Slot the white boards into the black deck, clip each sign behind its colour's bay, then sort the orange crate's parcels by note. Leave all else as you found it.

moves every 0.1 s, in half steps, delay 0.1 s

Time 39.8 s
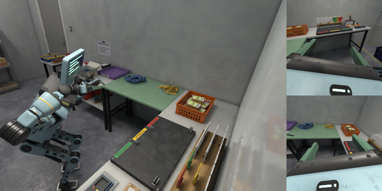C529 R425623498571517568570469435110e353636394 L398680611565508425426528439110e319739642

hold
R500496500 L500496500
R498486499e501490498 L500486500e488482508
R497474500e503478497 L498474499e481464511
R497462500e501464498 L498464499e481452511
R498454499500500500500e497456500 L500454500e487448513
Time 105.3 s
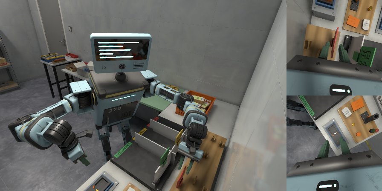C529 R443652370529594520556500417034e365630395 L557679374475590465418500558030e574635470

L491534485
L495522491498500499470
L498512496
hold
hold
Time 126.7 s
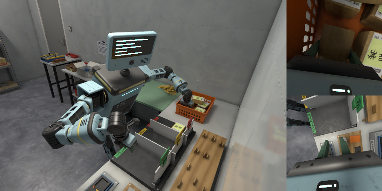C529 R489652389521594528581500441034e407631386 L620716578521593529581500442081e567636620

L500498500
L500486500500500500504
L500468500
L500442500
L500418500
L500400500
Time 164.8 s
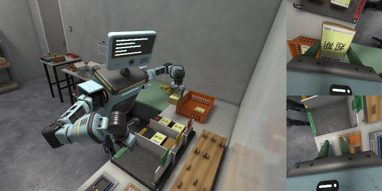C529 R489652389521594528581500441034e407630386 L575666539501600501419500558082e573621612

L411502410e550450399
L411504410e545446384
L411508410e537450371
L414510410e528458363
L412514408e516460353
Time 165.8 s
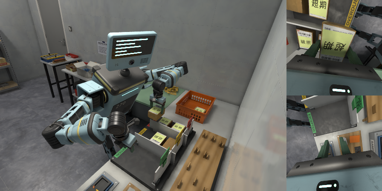C529 R489652389521594528581500441034e407631386 L529671491501600500419500559082e580602542

L423514423e451496389
L443512444
L463508463499498502500
L482504481
hold
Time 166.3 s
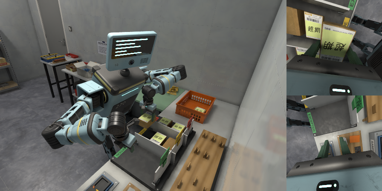C529 R489652389521594528581500441034e407631386 L514674476500600500419500558082e572601523

hold
hold
L500512500
L500526500
L500548500
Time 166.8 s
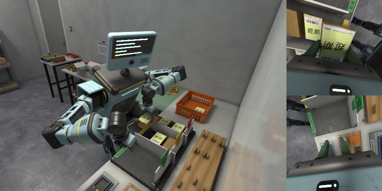C529 R489652389521594528581500441034e407631386 L514677475500600500418500558082e572603522

L498568499
L497580500499500502500
Re500502500 L498584499e502546481
L500578500e498542483
Re497500500 L500566500e498538486
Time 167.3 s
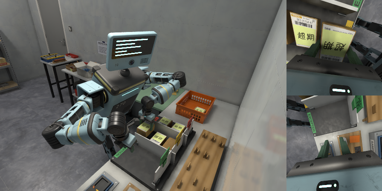C529 R489652389521594528581500441034e407630386 L514698475500600500418500558082e572615517

L503546497e498524490
L507532495e503522497
L517510485e505506504
L521506486
L517504488
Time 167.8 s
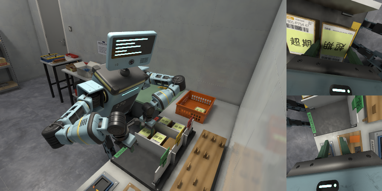C529 R489653389521594528581500441034e407631386 L517705473499600500418500558082e573620517

L509504492
L504506498
hold
L500500500
hold
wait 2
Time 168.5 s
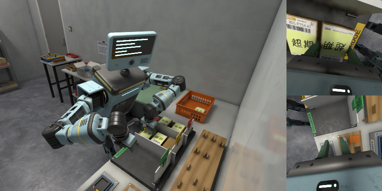C529 R489652389521594528581500441034e407631386 L518706472500600500418500558082e573620517

L500500500499500502511
hold
hold
hold
L500494500
L500480500
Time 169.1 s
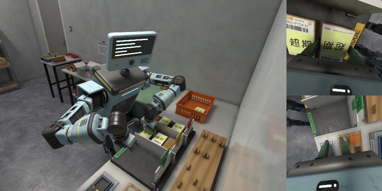C529 R489652389521594528581500441034e407631386 L518706472499600499418500558093e573620517

L500454500
L502426501
L509416508500494500517
Re500502500 L523422516500484500500e512448543
L541444528497470500500
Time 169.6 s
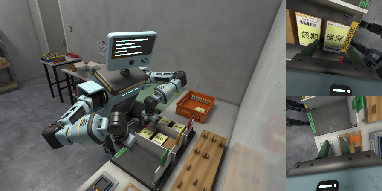C529 R489652389521594528581500441034e407631386 L520688474499600499415500553109e575610524

L561468542494454501500
L578488553494444501500
L587500558494438501500
L590504560493434499500e528500615
L592504561493434499500
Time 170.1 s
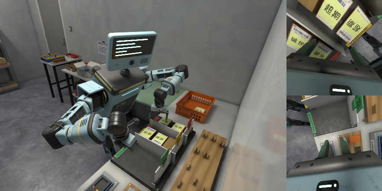C529 R489652389521594528581500441034e407631386 L541684488501600493400501504110e584607551

L590504560494436498500
L592506561494434498500
L593504563494434498500e496520610
L593504563495434496500e489516599
L593504563495434493500e484518590
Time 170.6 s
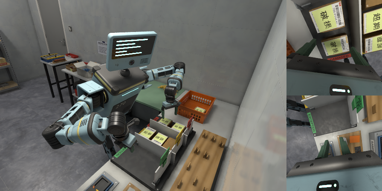C529 R489652389521594528581500441034e407631386 L566685505508599489417501445110e585612582

L593504563495436493500
L592504561495436493500
L593506563498434493500
L595506564498434493500
L592504564496436492500e479518545
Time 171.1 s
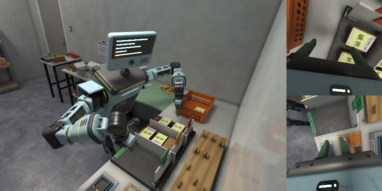C529 R489652389521594528581500441034e407631386 L594687524520598495470501405110e579619601

L592502567499434492500e484512533
L594502565500434490500e488510524
L592504564502434491500e493506515
L591504566502436491500e497506507
L591504568503434493500e501502498
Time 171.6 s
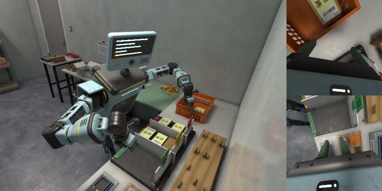C529 R489652389521594528581500441034e407631386 L616688541526596509525502403110e576622607

L590504567503434493500e506498489
L588504563503438490500e511494480
L585508561505438491500e514498476
L569524551503448493500e517510473
Re500504500 L548548533501466496500e514520476
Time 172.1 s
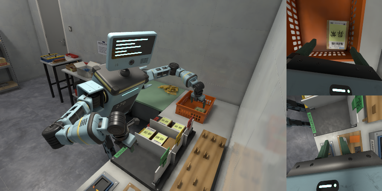C529 R489652389521594528581500441034e407631386 L638691558522594526574501433110e579622602

L526558519500482497500
L509552505
L500538500
L500516497
hold
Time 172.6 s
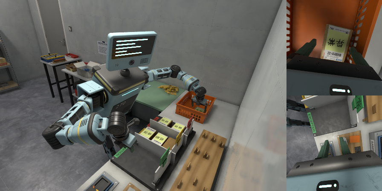C529 R489652389521594528581500441034e407631386 L642702560521594528579500439110e581626599

L500500500
hold
L503498497
L506498492
L508502491
L505508494
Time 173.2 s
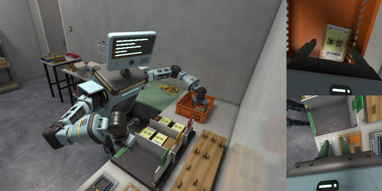C529 R489652389521594528581500441034e407631386 L643702559522594528579500439110e581626598

L501516498
L499524502
L500530500500500500495
L500530500
L500528500
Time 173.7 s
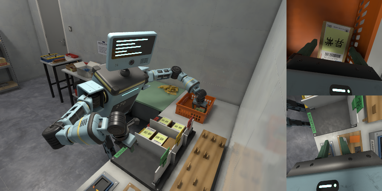C529 R489652389521594528581500441034e407631386 L643709559521594528579500439105e582628596

L500522500
L500516500500500500495
hold
L500502500500500500495
hold
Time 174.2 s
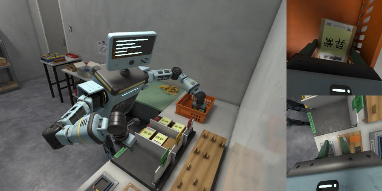C529 R489652389521594528581500441034e407631386 L643712559521594528579500439099e583629595

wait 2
L500492500500500500495
L500480500
L501454498500500500504
L498424499
L498400499e491466518
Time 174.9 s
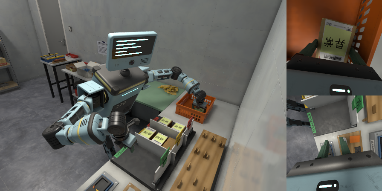C529 R489652389521594528581500441034e407631386 L643705559521594528579500439098e582627598

L500392500
L495394496500502500500
L485408493500506500500
L469422481501516498500
L448446463501530498500
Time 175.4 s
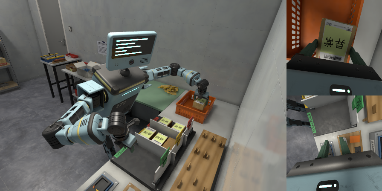C529 R489652389521594528581500441034e407631386 L641679558522594527577500436098e579620602

L425468447500542500500
L408486436502550501500e489496517
L399496431502554501500e493496512
L396500429500556503500e497494503
L394498425499558502500e501488496
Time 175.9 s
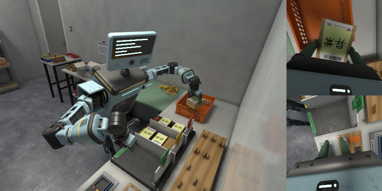C529 R489652389521594528581500441034e407631386 L615673540532594514538501408098e576619606

L394500425500556500500
L395502423502556501500
L399500418500558503500
L400500414500560503500e521472442
L405500411499560502500e521468429
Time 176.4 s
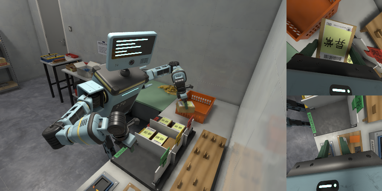C529 R489652389521594528581500441034e407631386 L591673521535594498491501400098e580614597

L407500405499560502500e521468417
L411500400499560502500e520474405
L414500400499560502500e514474400
L414500397499560502500e507474393
L413500394499562502500
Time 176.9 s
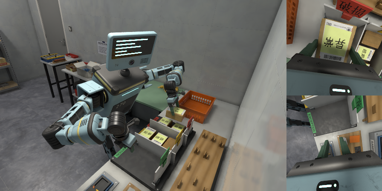C529 R489652389521594528581500441034e407631386 L567673495528594480440500420098e585607571

L416498394499562502500
L420498395499560502500e490494394
L424500390500560500500e483494391
L430500387500560500500e479504396
L435500383499560502500e477516402
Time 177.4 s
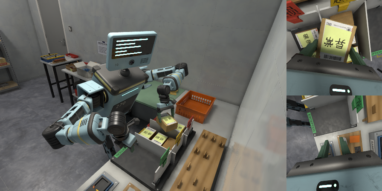C529 R489652389521594528581500441034e407631386 L546673467512594469406501465098e582606543

L442498381499560502500e470518404
L445498381499560502500e464522404
L444498378499560502500e459532405
L447496378499560502500e448538402
L448500383499558502500e440538405
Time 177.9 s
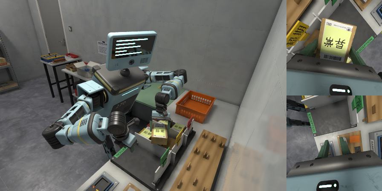C529 R489652389521594528581500441034e407631386 L531673435493594467402500520098e571613517

L451496389496554502500
L459498408496544502500
L472500436497530500500
L485500465497516500500
L496498486
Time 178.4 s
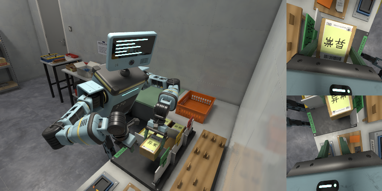C529 R489652389521594528581500441034e407631386 L521673412480594472418500557098e557620500

L500498497500502500500
hold
hold
L500512500
L500530500
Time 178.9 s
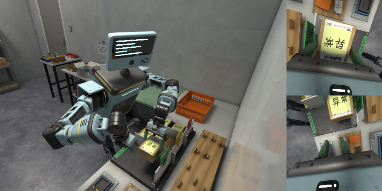C529 R489652389521594528581500441034e407631386 L521673411480594472419500558098e557621499

L500558500
L500580500
L499592502
L500590503
L502574501
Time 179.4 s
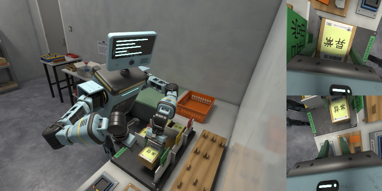C529 R489652389521594528581500441034e407631386 L521693412480594472419500558098e557632499

L500556500
L500538500
L499524502
L499512502
hold
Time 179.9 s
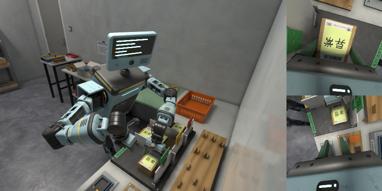C529 R489652389521594528581500441034e407631386 L521705412480594472419500558098e556638498

hold
hold
hold
L500500500500500500511
hold
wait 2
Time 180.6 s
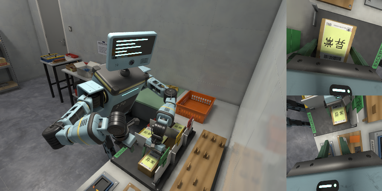C529 R489652389521594528581500441034e407631386 L520705412480594472419500558109e556638498

L502498501
L500486500
L500466500
L500438500
L500414503
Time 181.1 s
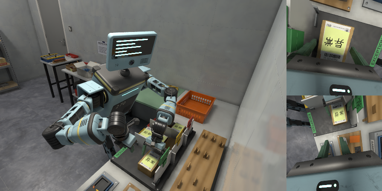C529 R489652389521594528581500441034e407631386 L521698412480594472419500558109e557634499

L499402514
L497402526e521436522
L496408540
L494412552
L493420556
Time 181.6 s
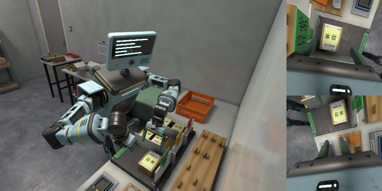C529 R489652389521594528581500441034e407631386 L520672420480594472419500558109e563618505

L493428553
L496450540
L497470526
L498486512
hold
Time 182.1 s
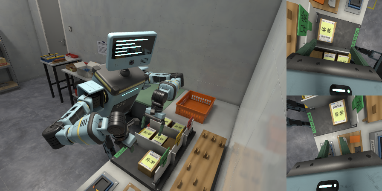C529 R489652389521594528581500441034e407631386 L518660429480594472419500558109e567611512

hold
hold
hold
hold
hold
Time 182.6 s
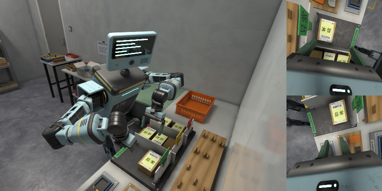C529 R489652389521594528581500441034e407631386 L518660429480594472419500558109e567611512

hold
hold
hold
hold
hold
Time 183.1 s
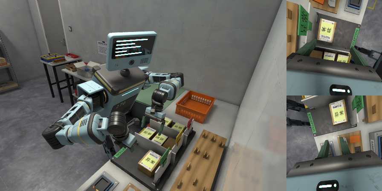C529 R489652389521594528581500441034e407631386 L518660429480594472419500558109e567611512

done
